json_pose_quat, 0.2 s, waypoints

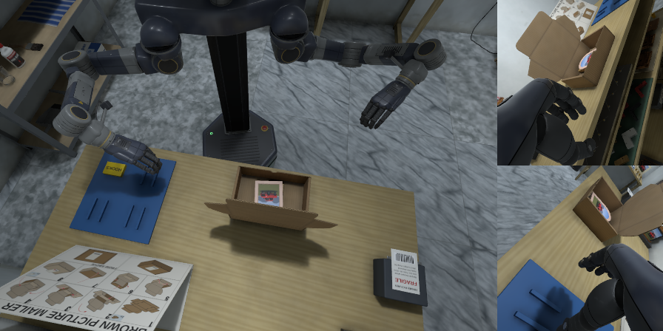R 420 -319 926, 15 -3 -99, 24 97 1, 90, tips 15 -6 125, 21 98 127, 4 100 126, -13 101 122, -28 100 105. L 358 462 961, 28 -14 -95, -45 86 -25, 36, tips 15 -21 124, 21 -72 126, 4 -72 125, -13 -73 121, -27 -75 109. Base. Camera 782 19 1668, -39 2 -92, 10 99 -2
{"right": {"position": [0.420, -0.319, 0.926], "rotation": [0.078, 0.119, 0.990, -0.004], "gripper": 0.090, "thumb": [0.015, -0.006, 0.125], "index": [0.021, 0.098, 0.127], "middle": [0.004, 0.100, 0.126], "ring": [-0.013, 0.101, 0.122], "little": [-0.028, 0.100, 0.105]}, "left": {"position": [0.358, 0.462, 0.961], "rotation": [0.117, -0.246, 0.957, -0.103], "gripper": 0.036, "thumb": [0.015, -0.021, 0.124], "index": [0.021, -0.072, 0.126], "middle": [0.004, -0.072, 0.125], "ring": [-0.013, -0.073, 0.121], "little": [-0.027, -0.075, 0.109]}, "base": [0.000, 0.000, 0.000]}

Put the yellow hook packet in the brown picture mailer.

{"right": {"position": [0.396, -0.414, 0.923], "rotation": [0.074, 0.120, 0.990, -0.008], "index": [0.021, 0.102, 0.125], "ring": [-0.013, 0.100, 0.122]}, "left": {"index": [0.021, -0.073, 0.126]}}
